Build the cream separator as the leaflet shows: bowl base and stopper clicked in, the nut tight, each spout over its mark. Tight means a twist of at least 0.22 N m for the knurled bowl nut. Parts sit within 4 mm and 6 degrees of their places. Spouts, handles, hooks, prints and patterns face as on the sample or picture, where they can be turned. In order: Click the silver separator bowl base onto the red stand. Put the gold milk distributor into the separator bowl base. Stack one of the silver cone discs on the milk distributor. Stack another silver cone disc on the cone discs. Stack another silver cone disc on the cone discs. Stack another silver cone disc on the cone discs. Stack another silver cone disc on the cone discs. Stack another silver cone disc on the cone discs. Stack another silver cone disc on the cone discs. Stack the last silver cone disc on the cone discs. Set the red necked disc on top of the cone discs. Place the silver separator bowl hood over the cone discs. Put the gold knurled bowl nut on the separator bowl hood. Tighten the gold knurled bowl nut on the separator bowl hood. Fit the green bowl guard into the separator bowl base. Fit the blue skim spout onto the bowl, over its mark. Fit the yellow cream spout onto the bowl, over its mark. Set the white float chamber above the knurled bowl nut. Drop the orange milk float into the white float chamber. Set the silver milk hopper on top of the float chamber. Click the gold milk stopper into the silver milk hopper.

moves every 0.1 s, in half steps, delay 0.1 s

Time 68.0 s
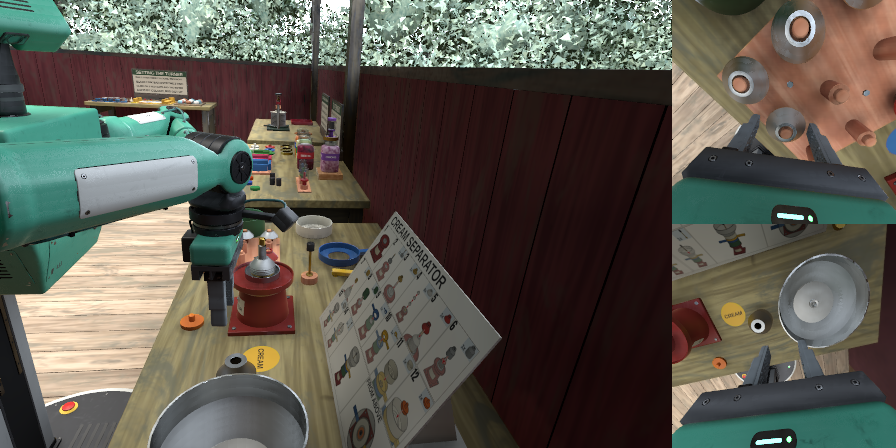C522 R465588370500600500507500400041e422526288 L418632519500600500576500435070e364554590

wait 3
L499498498
hold
hold
L499500498
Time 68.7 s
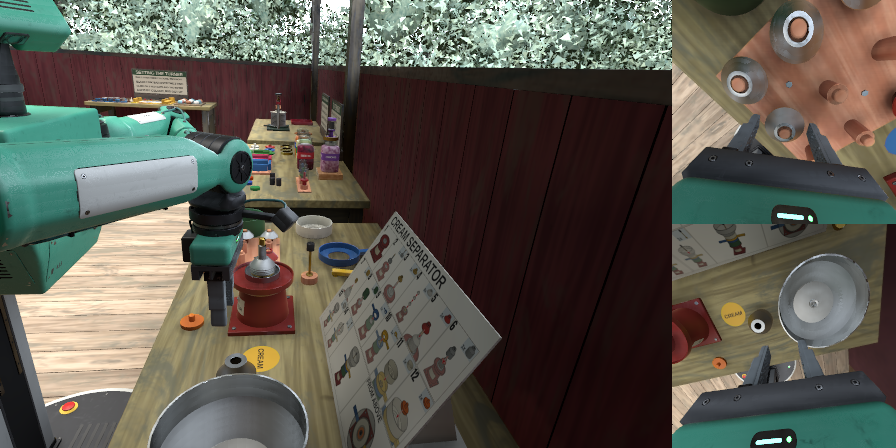C522 R465588370500600500507500400041e422526288 L418632518500600500576500435070e364554590

hold
hold
L498498501500500500482
hold
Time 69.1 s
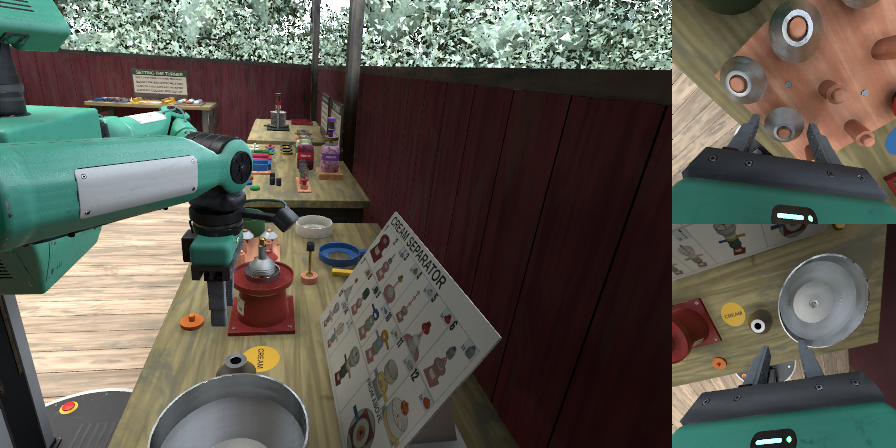C522 R465588370500600500507500400041e422526288 L418632518500600500576500435059e364554590

hold
hold
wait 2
L497484499
L499468498
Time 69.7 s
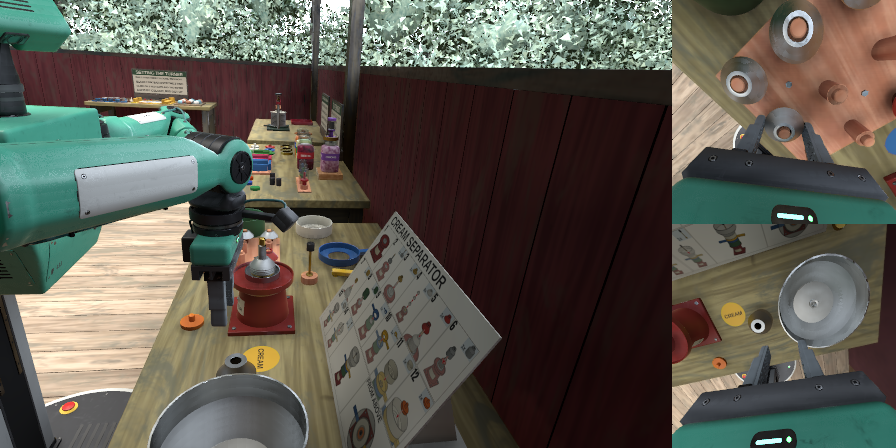C522 R465588370500600500507500400041e422526288 L418632518500600500576500435055e364554590

L501456497e499482498
L507452492
L523446475
L543444456
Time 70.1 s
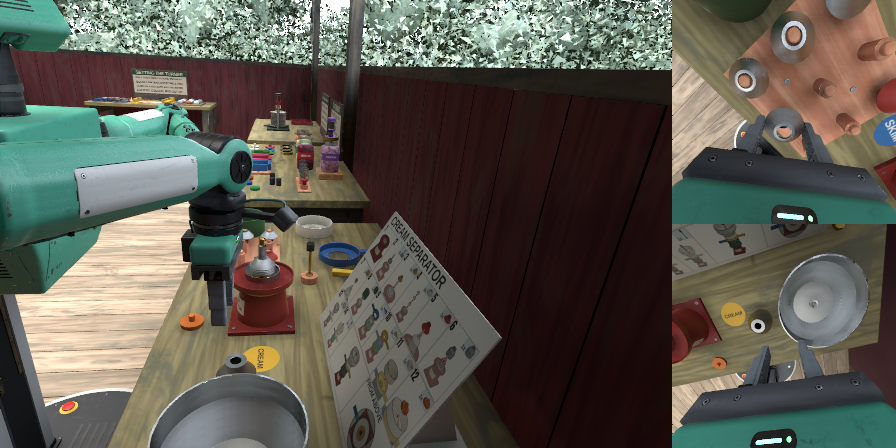C522 R465588370501600500507500400041e422526288 L420622516500600500576500435055e366550590

L559442439
L566442430
L564442422e616452451
L561442421e608450444
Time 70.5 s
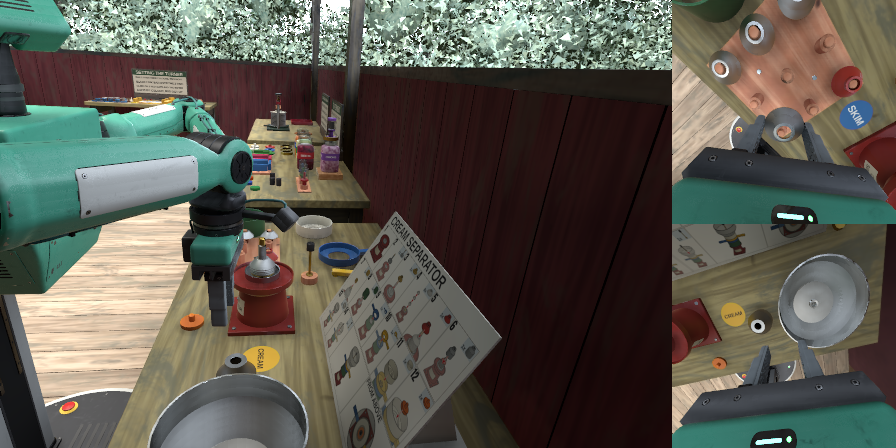C522 R465588370500600500507500400041e422526288 L432611505500600500576500435055e389541582

L560444419e601454439
L559446417e595458435
L556448414
L555446413
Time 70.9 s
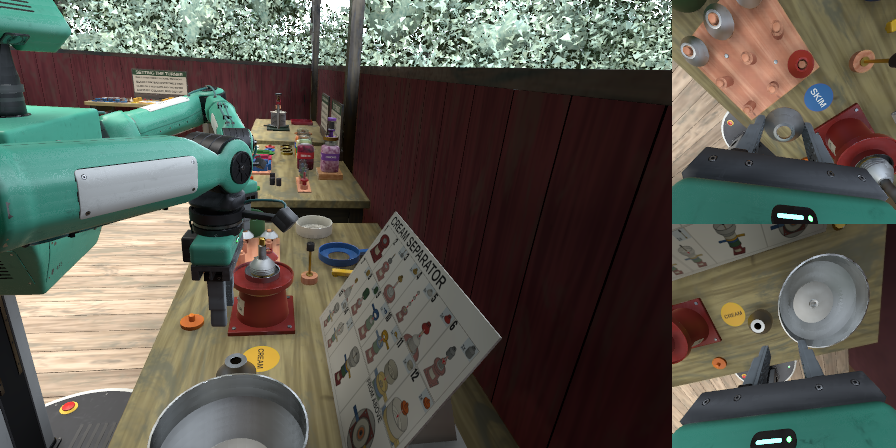C522 R465588370500600500507500400041e422526288 L446599485500600500576501435055e409532569

L553448409
L550450408e571468418
L547454405e566466412
L544456404e560470410
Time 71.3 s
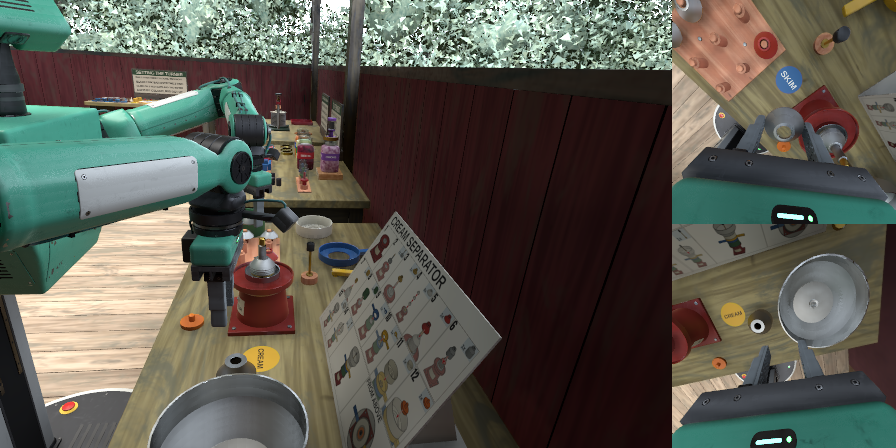C522 R465588370500600500507500400041e422526288 L457589466500600500576501435055e424525552

L542464404e557476407
L536472406
L524494428
L513510454
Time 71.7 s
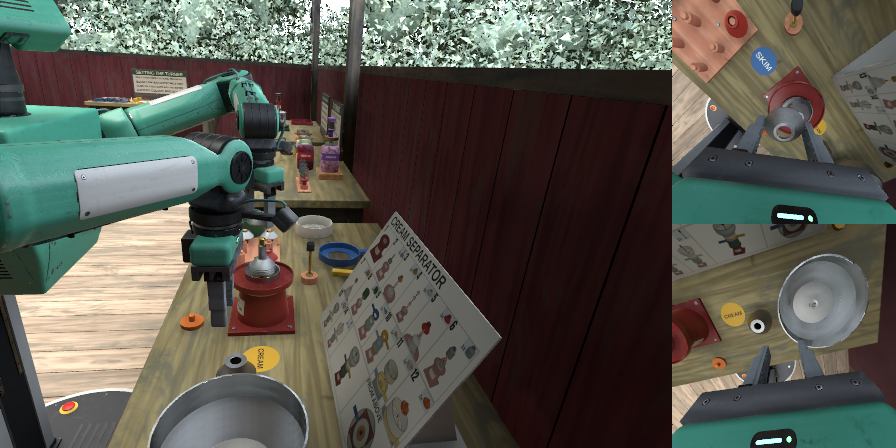C522 R465588370500600500507500400041e422526288 L464583448499600500576501435055e434521534

L505516479
L500512496
L498506501
hold
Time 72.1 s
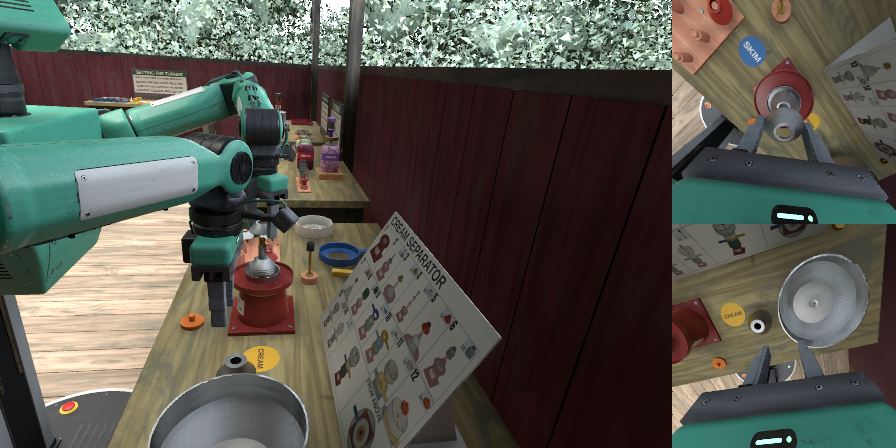C522 R465588370500600500507500400041e422526288 L466586444500600500576500435055e436522532

hold
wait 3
L497498504
L496498504
hold
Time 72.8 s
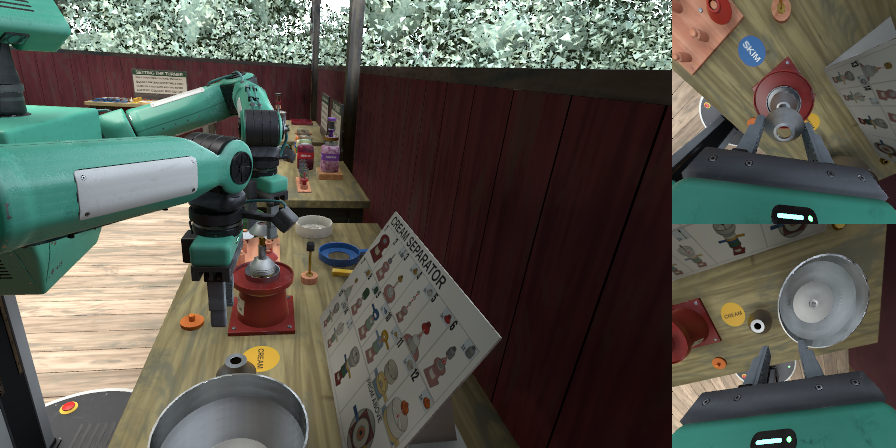C522 R465588370500600500507500400041e422526288 L466586444500600500576500435055e436522532

hold
hold
L498508501
L498520501
L498536501
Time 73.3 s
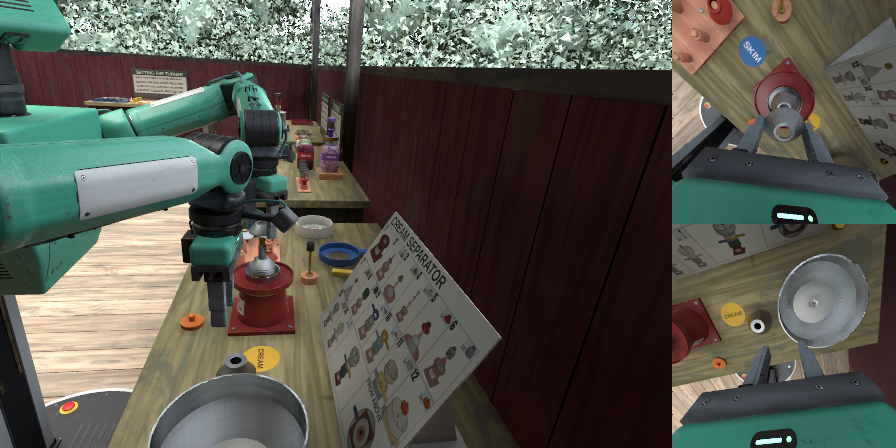C522 R465588370500600500507500400041e422526288 L466588444500600500576500435055e437523532

L498546501
L496550502
L497550504e508524498
L499544503e507518496
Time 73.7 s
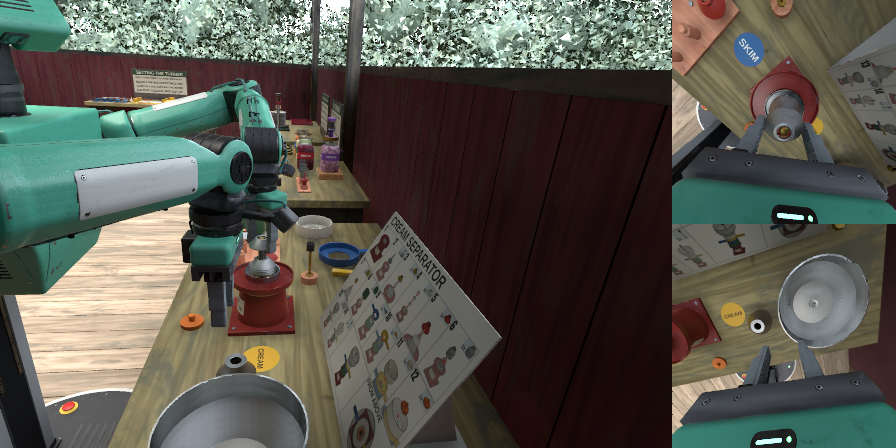C522 R465588370500600500507500400041e422526288 L466597444500600500576500435055e438528532

L498536501
L496524502
L496514502
L498504501
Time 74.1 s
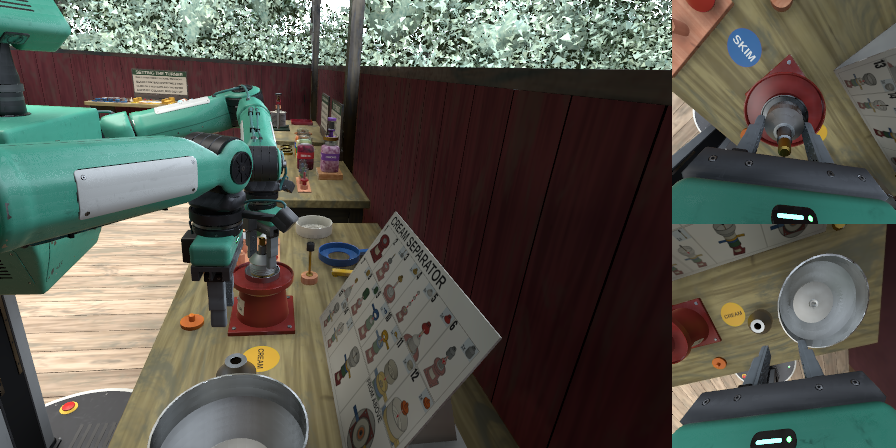C522 R465588370500600500507500400041e422526288 L466604444500600500576500435055e439531532

hold
hold
L498498501500500500515
hold
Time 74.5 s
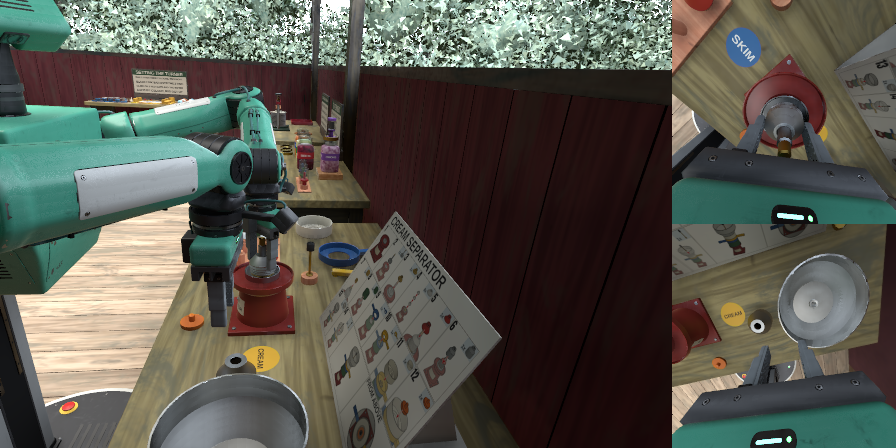C522 R465588370500600500507500400041e422526288 L466605444500600500576500435070e439531531

hold
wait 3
L497484504
L497470504
L499464507
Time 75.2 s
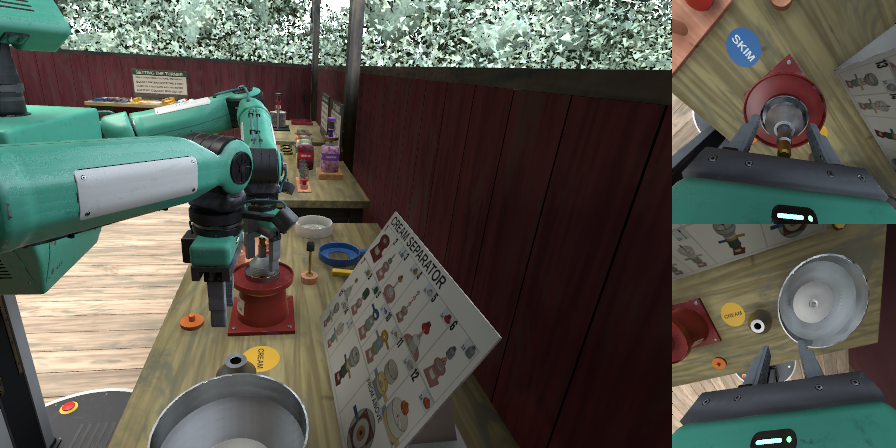C522 R465588370500600500507500400041e422526288 L466602444500600500576500435070e439530532

L504466518
L510474547
L515484575
L514496600e458504572
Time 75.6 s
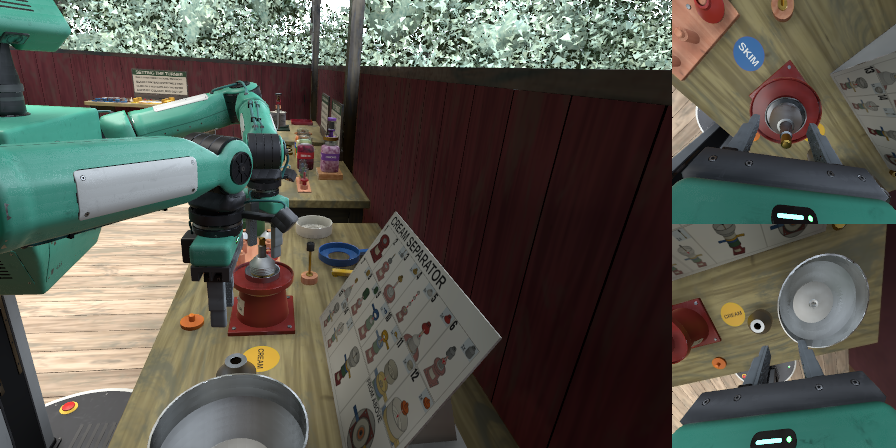C522 R465588370500600500507500400041e422526288 L467597451500600500576500435070e435528539

L513502612
L509508616
L503512614
L496518614e439518575
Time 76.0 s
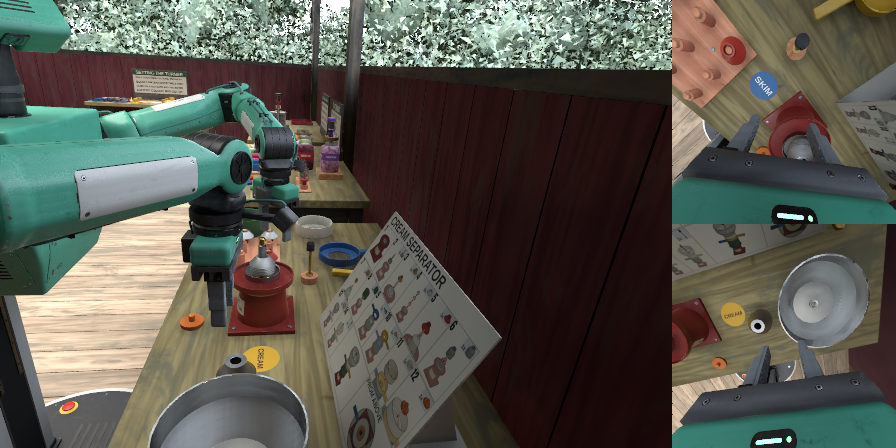C522 R465588370500600500507500400041e422526288 L470598473500600500576500435070e423532556

L493522613e436518570
L489526613e434524566
L485528610e434524560
L481530610
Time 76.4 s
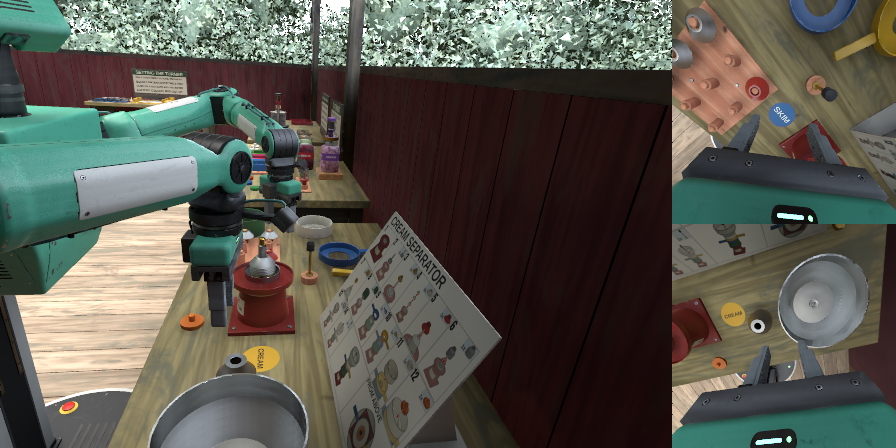C522 R465588370500600500507500400041e422526288 L468604500500600500576500435070e409536570

L476532605
L472536605
L469540605
L465542600e427524536
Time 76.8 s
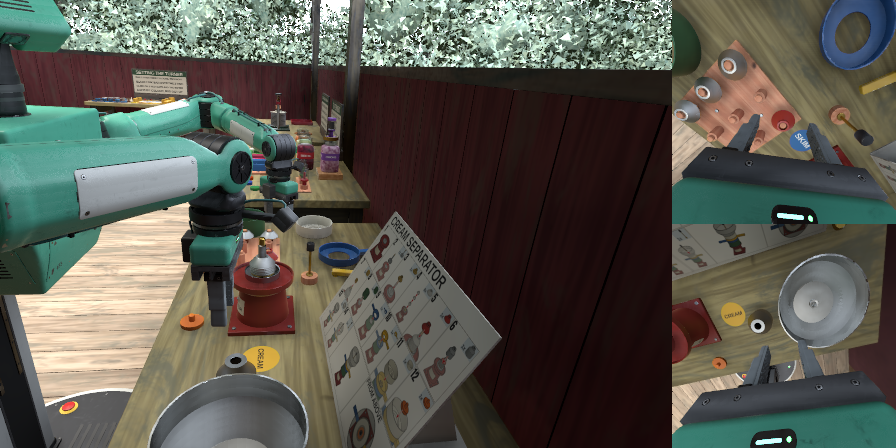C522 R465588370500600500507500400041e422526288 L463612522500600500576500435070e392543581

L462546595
L461548588
L462550577
L473544549
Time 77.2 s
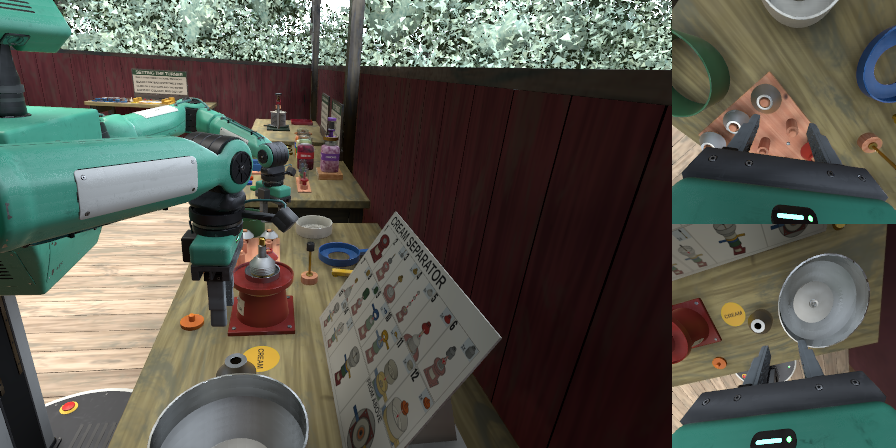C522 R465588370500600500507500400041e422526288 L455622540500600500576500435070e377548587

L485540523
L495536507
L496534502
L499524498
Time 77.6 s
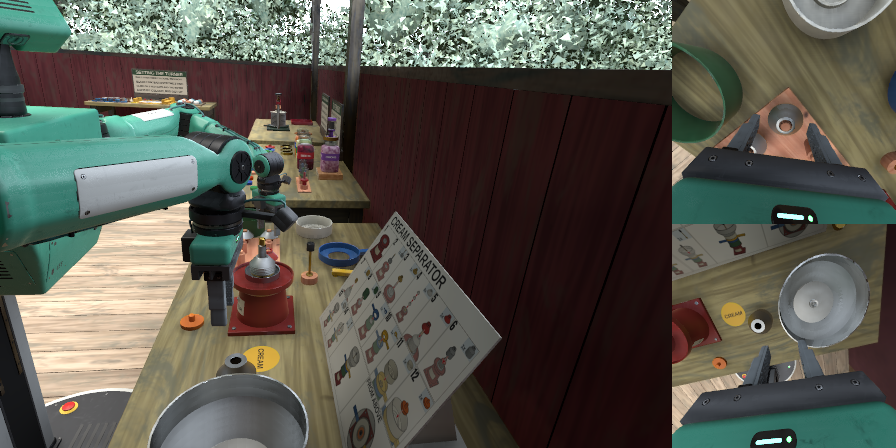C522 R465588370500600500507500400041e422526288 L454629544500600500576500435070e375551588

L499514498
L499506498
hold
hold
